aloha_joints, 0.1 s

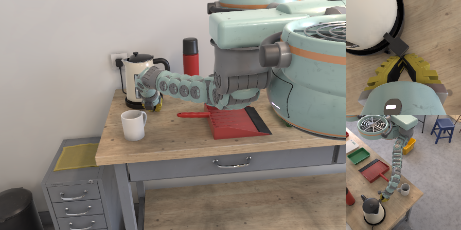R joints 81 26 -18 3 -36 -24 -122, 489 -519 24, -11 -55 -83, -98 20 0, 0. Torso joints 610. Camera 436 721 593, -2 -90 -44, -100 5 -7
[1.422, 0.447, -0.313, 0.058, -0.630, -0.427, -2.124, 0.00, 0.610]

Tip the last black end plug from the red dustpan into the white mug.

[1.471, 0.426, -0.349, 0.080, -0.678, -0.442, -2.145, 0.46, 0.610]
